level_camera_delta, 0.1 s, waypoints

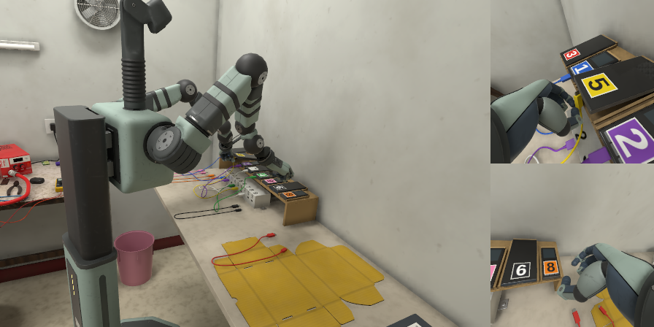R 167 446 1120, 11 87 48, 97 1 -23, 14, tips 14 21 91, 14 59 92, 6 36 62, -8 33 55. L -26 540 1530, 46 88 13, 54 -16 -83, 0, tips 13 -31 90, 16 -45 91, 5 -37 62, -8 -34 55. Base. Camera 647, 3 33 94, 100 -8 0

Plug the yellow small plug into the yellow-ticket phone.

R499499500500501500499t500500500i500500500m500500499r500501499 L499499500500500500501t502499500i499499500m500500501r500500501 B500500500
